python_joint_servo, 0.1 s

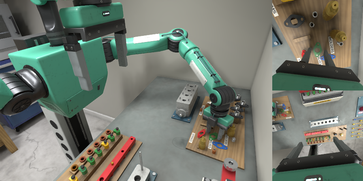R joints 144 40 -110 104 133 -97 59, 465 -188 474, 0 0 -100, 0 -100 0, 110. L joints 96 27 -122 76 103 -64 108, 691 193 30, 0 1 -100, 89 -45 0, 45. Torso joints 630. Base. Camera 674 -411 592, -47 73 -50, 87 49 -9
right.servo_j([2.518, 0.704, -1.923, 1.821, 2.314, -1.699, 1.037])
right.gripper.move(0.110)
left.servo_j([1.681, 0.463, -2.122, 1.326, 1.798, -1.113, 1.889])
left.gripper.move(0.045)
torso.move(0.630)
base.move(0.000, 0.000, 0.000)

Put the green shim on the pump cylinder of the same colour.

left.servo_j([1.665, 0.460, -2.122, 1.318, 1.789, -1.103, 1.889])
